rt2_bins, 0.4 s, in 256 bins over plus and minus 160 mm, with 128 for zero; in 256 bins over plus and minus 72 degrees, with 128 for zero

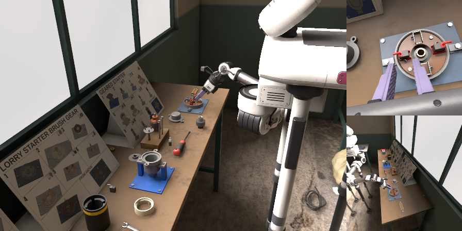R 570 -478 76, 64 0 -77, 0 -100 -1, 28. Base. Camera 200 1054 793, 28 -84 -47, -95 -31 -3

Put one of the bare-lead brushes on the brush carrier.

0 125 158 133 132 137 119 181 128 128 128
